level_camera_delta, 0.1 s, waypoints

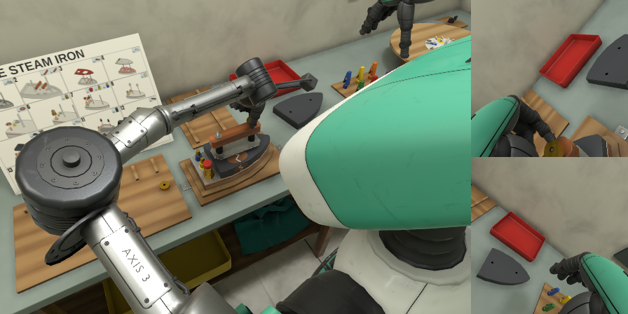R 319 351 650, 0 100 0, -45 0 89, 96, tips 15 -12 123, 21 106 124, 4 106 125, -13 107 122, -28 104 102. L 30 506 571, -1 100 6, 12 6 -99, 7, tips 12 -31 123, 16 -63 125, 6 -44 63, -10 -41 57, -22 -41 51. Base. Camera 655, -1 75 67, 100 2 0

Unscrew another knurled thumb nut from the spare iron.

R499500500 L499499501500477500493t509461479i508540477m500499499r500500500l500499499 B500500499
